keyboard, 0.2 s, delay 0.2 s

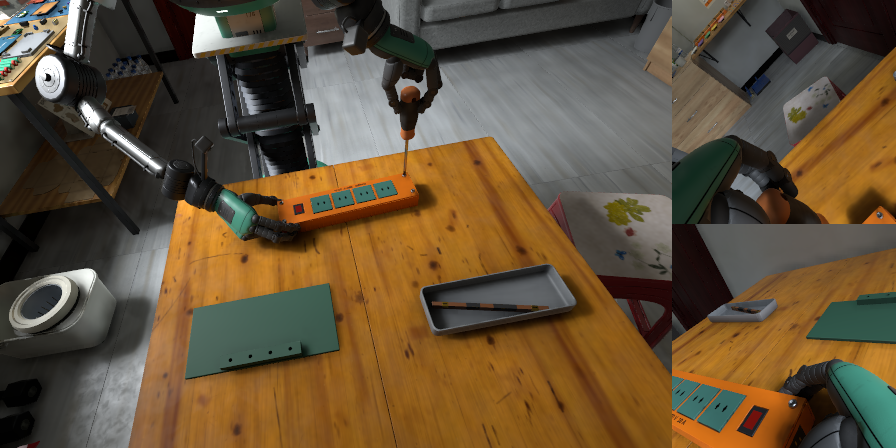R -162 532 477, 76 55 34, 40 1 -92, 68, tips 15 7 125, 24 91 125, 6 90 125, -10 43 56, -22 42 51. L 94 344 547, 4 100 8, -100 4 -3, 24, tips 16 -28 124, 23 -65 125, 6 -68 126, -10 -43 56, -21 -38 54. Base. Camera 1237, -8 77 64, 99 10 0

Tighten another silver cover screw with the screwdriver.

R> x14 L> a2 w1 e21 x15
